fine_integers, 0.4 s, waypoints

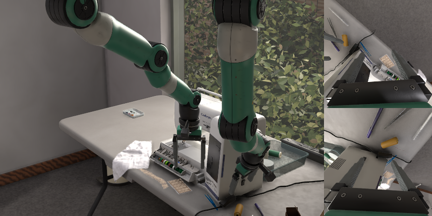R 325 -239 846, 49 15 -86, -65 72 -24, 80. L 331 -59 913, 0 0 -100, 0 100 0, 80. Base. Camera -1072 -168 1625, 93 13 -34, 13 -99 -2
32505,-23900,84633,-10140,24036,-648,8000,33054,-5943,91276,-1,-31401,-11,8000,0,0,0

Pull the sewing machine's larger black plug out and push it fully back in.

31734,-23004,85121,-10494,23492,-797,8000,33084,-5971,91270,0,-31416,-1,8000,1,32,-2
